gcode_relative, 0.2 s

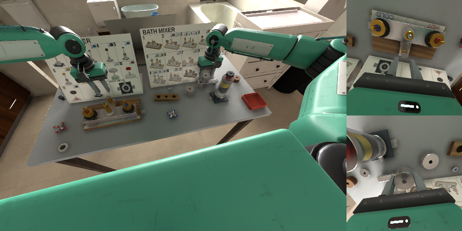R 594 -320 89, 0 0 -100, 1 100 0, 50. L 575 208 136, 1 0 -100, 0 100 0, 33. Base. Camera 123 -18 528, 52 -13 -85, -24 -97 0

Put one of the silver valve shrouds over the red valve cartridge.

T1 G91 G1 X0.0 Y-1.3 Z-0.4 A0.2 B0.0 C0.0 S40.2
T2 G91 G1 X0.0 Y-1.3 Z0.3
M100 (base) 0.1 15.7 -0.6
